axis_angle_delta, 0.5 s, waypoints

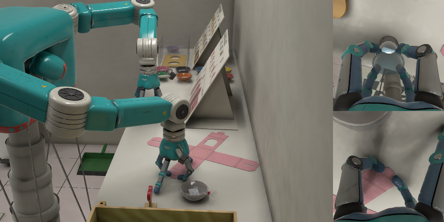R 546 -122 -1, 0 0 -100, -96 29 0, 21, tips 0 -17 111, 96 0 109, 0 17 111, -95 0 110. L 373 233 62, 0 0 -100, 96 -29 0, 47, tips 0 30 123, 30 0 123, 0 -30 123, -30 0 123. Base. Camera 783 -1139 640, -23 89 -39, 97 24 -1

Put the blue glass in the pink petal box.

right position: -0.1 0.0 -0.1; rotation: -0.60 0.79 -0.11 0.1; gripper: 0.6; thumb: 0.0 0.2 -0.2; index: -0.5 0.0 0.4; middle: 0.0 -0.4 -0.3; ring: 0.3 0.0 0.3
left position: 0.0 0.0 0.0; gripper: 3.1; thumb: 0.0 -0.3 -0.1; index: -0.4 0.0 -0.1; middle: 0.0 0.4 -0.1; ring: 0.5 0.0 -0.2
base: 0.0 0.0 0.0
